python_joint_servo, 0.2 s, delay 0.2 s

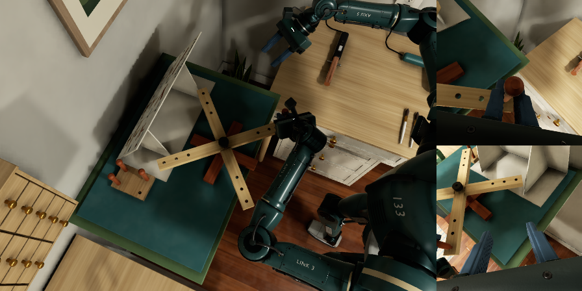R joints 84 65 -79 89 -64 55 -40, 568 -279 217, 43 61 -67, 82 -57 0, 51. L joints 70 9 -80 106 39 -72 -130, 447 -142 150, 50 -50 -71, -72 -70 -1, 15. Torso joints 467. Base. Camera 374 374 1117, 19 -32 -93, -87 -49 -2
right.servo_j([1.463, 1.143, -1.382, 1.549, -1.122, 0.966, -0.698])
right.gripper.move(0.051)
left.servo_j([1.229, 0.154, -1.391, 1.848, 0.685, -1.251, -2.277])
left.gripper.move(0.015)
torso.move(0.467)
base.move(0.000, 0.000, 0.000)

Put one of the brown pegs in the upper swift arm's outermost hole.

left.servo_j([1.222, 0.153, -1.398, 1.846, 0.671, -1.251, -2.267])
left.gripper.move(0.000)
